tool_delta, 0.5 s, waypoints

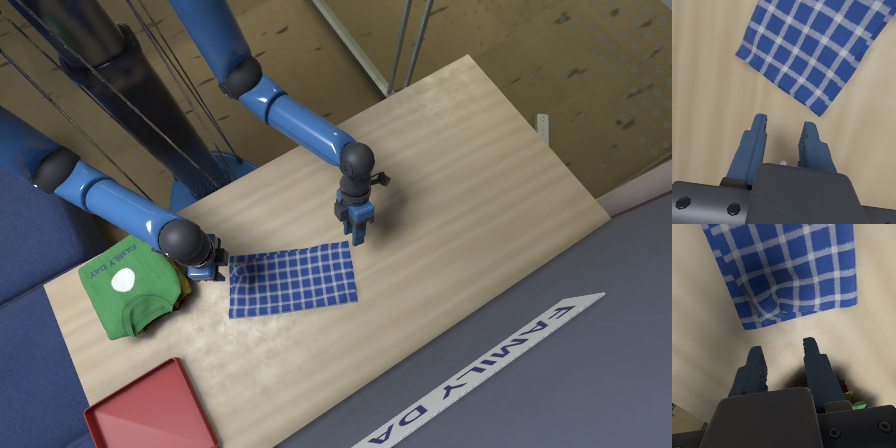R -285 887 156, 1 100 -7, 3 -7 -100, 37. L 41 891 242, 1 89 -46, -47 41 78, 33. Base. Camera 993, 0 96 29, 100 0 0

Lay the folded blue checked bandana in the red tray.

R521516488502502456503 L522505486498493468500 B500500500
